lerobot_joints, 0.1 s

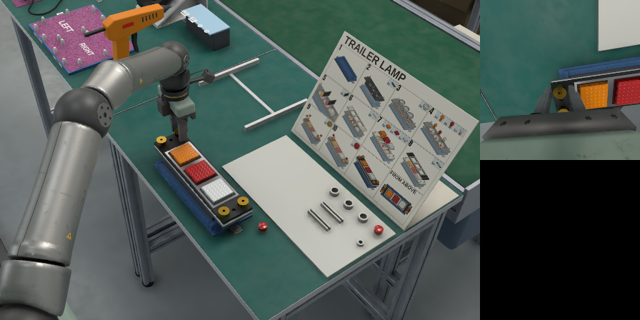R joints -48 63 -20 52 19 67 36, 578 446 79, 1 0 -100, -9 -100 0, 33. Torso joints 514. Base. Camera 38 -549 1089, 42 57 -70, 81 -59 1
{"j1.pos": -48.0, "j2.pos": 63.0, "j3.pos": -19.7, "j4.pos": 51.9, "j5.pos": 18.7, "j6.pos": 67.4, "j7.pos": 36.3, "grip.pos": 30, "t1.pos": 514.3, "forward.pos": 0.0, "left.pos": 0.0, "turn_left.pos": 0.0}

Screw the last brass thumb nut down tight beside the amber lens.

{"j1.pos": -45.7, "j2.pos": 62.1, "j3.pos": -14.1, "j4.pos": 52.3, "j5.pos": 13.5, "j6.pos": 66.6, "j7.pos": 11.5, "grip.pos": 30, "t1.pos": 514.3, "forward.pos": 0.0, "left.pos": 0.1, "turn_left.pos": 0.0}
